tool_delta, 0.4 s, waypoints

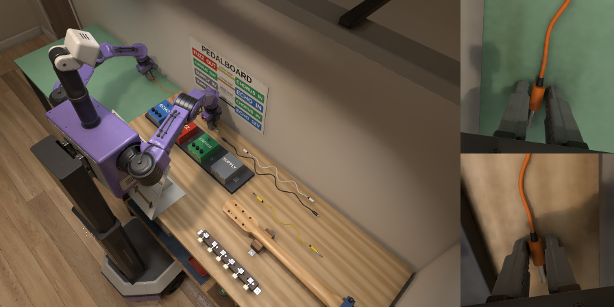R -100 1351 1192, 0 100 0, 71 0 70, 22. L -470 1349 1570, 12 99 12, -70 17 -69, 22. Base. Camera 2214, 0 80 60, 100 1 0

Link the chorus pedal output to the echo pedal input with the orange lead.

R500500502500500500478 L500500500500500500478 B500500500
